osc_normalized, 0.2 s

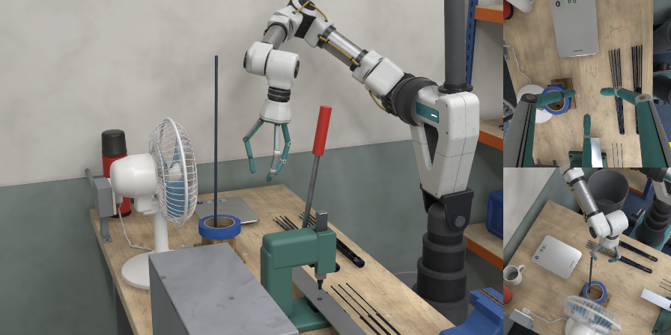R 493 -123 207, 16 -4 -99, -82 55 -15, 60, tips 0 -34 200, 33 19 200, -33 19 200. Base. Camera 1033 1628 816, -26 -91 -31, -96 28 -1

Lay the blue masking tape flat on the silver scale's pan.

[0.119, 0.079, -0.114, -0.026, -0.032, 0.227, 0.42, 0.000, 0.000, 0.000, 0.000, 0.000, 0.000, 0.000, 0.000, 0.000, 0.000, 0.000, 0.000]
